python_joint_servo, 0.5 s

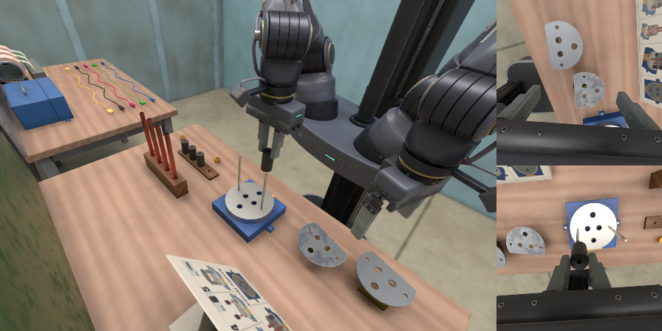R joints -26 47 21 87 -33 68 48, 424 69 253, 0 -1 -100, 22 -98 1, 26. L joints -5 8 -20 123 -22 47 83, 337 310 221, 0 -1 -100, 99 -12 0, 110. Torso joints 500. Base. Camera 694 397 552, -43 -64 -64, -86 52 5
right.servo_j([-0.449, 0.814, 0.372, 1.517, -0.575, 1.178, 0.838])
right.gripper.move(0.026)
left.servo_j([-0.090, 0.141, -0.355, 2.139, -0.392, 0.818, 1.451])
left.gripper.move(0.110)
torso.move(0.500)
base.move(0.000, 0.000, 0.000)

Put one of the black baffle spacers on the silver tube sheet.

right.servo_j([-0.453, 0.828, 0.366, 1.522, -0.581, 1.158, 0.847])
right.gripper.move(0.001)
left.servo_j([-0.075, 0.145, -0.386, 2.157, -0.394, 0.781, 1.547])
